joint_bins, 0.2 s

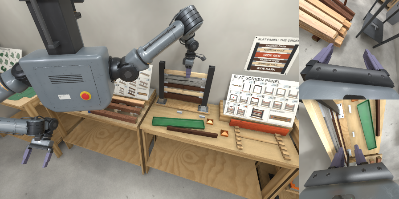R joints 5 128 -31 103 -58 31 32, 309 -630 341, 0 -1 -100, -93 38 0, 34. L joints -57 55 -57 142 56 -112 18, -190 273 131, -78 22 -59, 11 97 22, 94. Torso joints 407. Base. Camera -662 -333 840, 81 -1 -58, -4 -100 -4

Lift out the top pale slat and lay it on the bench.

106 133 155 115 123 140 132 92 128 128 128 128 128 128 128 255 128 128 128 128
